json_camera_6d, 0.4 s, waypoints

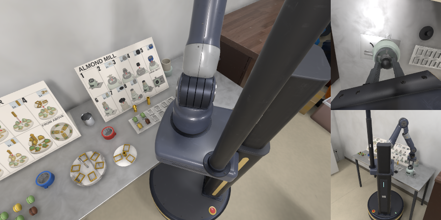R 173 -193 915, 2 61 79, -46 71 -54, 34. Base. Camera 747, -2 -61 -79
{"arm": {"position": [0.173, -0.193, 0.915], "rotation": [0.889, 0.349, -0.296, -0.458, 0.709, -0.537], "gripper": 0.034}, "base": [0.000, 0.000, 0.000]}

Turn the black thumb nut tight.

{"arm": {"position": [0.172, -0.193, 0.915], "rotation": [0.930, -0.303, 0.208, 0.367, 0.730, -0.577], "gripper": 0.034}, "base": [0.000, 0.000, 0.000]}
